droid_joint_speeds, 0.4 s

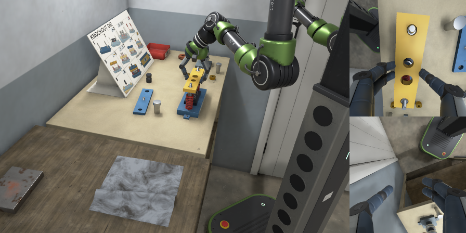R joints 3 -7 116 -32 -86 -128, 446 -300 167, 0 0 -100, -50 87 0, 60, tips 0 -39 145, 12 38 146, -12 38 146. L joints -9 -18 119 -32 -78 -126, 388 232 126, -1 0 -100, 70 71 -1, 44, tips 0 30 144, 12 -31 146, -12 -31 146. Torso joints 827. Base. Camera -510 874 671, 70 -44 -56, -50 -86 4

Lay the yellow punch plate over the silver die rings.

[0.00, 0.00, 0.00, 0.00, 0.00, 0.00, 0.52, 0.000, 0.000, 0.000, 0.000, 0.000, 0.000, 0.000, 0.000, 0.000, 0.00, -0.01, -0.06, -0.01, 0.06, 0.04, 0.77, 0.000, 0.000, 0.000, 0.000, 0.000, 0.000, 0.000, 0.000, 0.000, 0.000, 0.000, 0.000, 0.000]
